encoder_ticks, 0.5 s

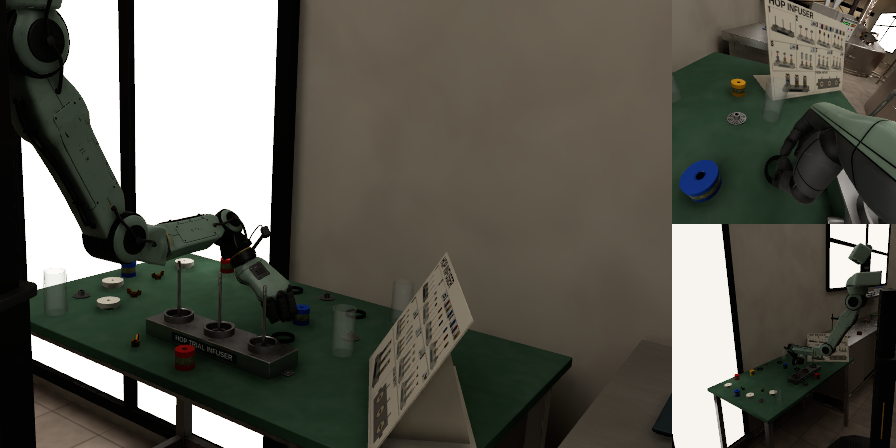R joints 13 23 66 -42 -88 121, 608 -280 49, 28 -21 -94, -59 -81 0, 0, tips 22 42 129, 25 63 131, 8 52 90, -13 48 80. Torso joints 766. Base. Camera -914 -798 660, 94 25 -23, 27 -96 5
2198,2311,2795,1576,1050,3427,0,22,42,129,25,63,131,8,52,90,-13,48,80,766,0,0,2048

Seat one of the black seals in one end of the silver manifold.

2198,2313,2766,1575,1070,3446,19,22,28,129,22,85,131,8,53,90,-13,48,80,766,0,0,2048
